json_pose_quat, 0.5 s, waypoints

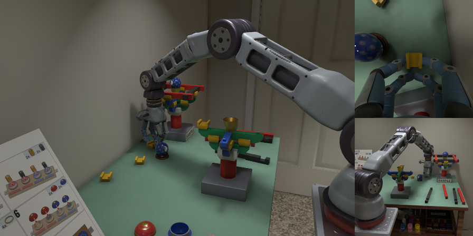R 969 -292 807, 0 0 -100, 95 -32 0, 26, tips 18 -20 146, 18 22 146, -18 6 142, -18 -6 142. Base. Camera 494 672 1263, 35 -88 -32, -93 -36 -2
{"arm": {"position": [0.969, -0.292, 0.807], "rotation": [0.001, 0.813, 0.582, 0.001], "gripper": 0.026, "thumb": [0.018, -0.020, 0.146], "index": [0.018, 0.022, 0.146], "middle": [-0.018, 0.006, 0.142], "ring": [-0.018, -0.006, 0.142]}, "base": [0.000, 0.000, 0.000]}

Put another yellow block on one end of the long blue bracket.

{"arm": {"position": [0.900, -0.238, 0.927], "rotation": [0.002, 0.891, 0.454, 0.002], "gripper": 0.012, "thumb": [0.018, -0.003, 0.140], "index": [0.018, -0.002, 0.137], "middle": [-0.018, -0.002, 0.138], "ring": [-0.018, 0.002, 0.138]}}
